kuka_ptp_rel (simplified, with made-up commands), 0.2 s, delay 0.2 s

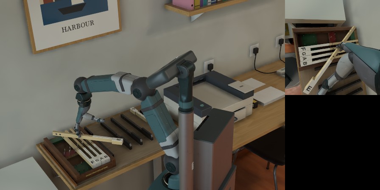R joints 5 21 86 73 -19, 526 -41 162, -59 -14 -80, 78 18 -60, 96, tips 15 -36 106, 23 130 107, 2 130 108. Torso joints 476. Base. Camera -566 1290 1233, 46 -76 -47, -87 -49 -5

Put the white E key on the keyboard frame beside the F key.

PTP_REL {A1 -1.83, A2 2.13, A3 -2.67, A4 0.38, A5 14.59}
SET_index({index_x -1.0, index_y -0.2, index_z -0.3})
SET_middle({middle_x 1.0, middle_y 0.3, middle_z -0.1})
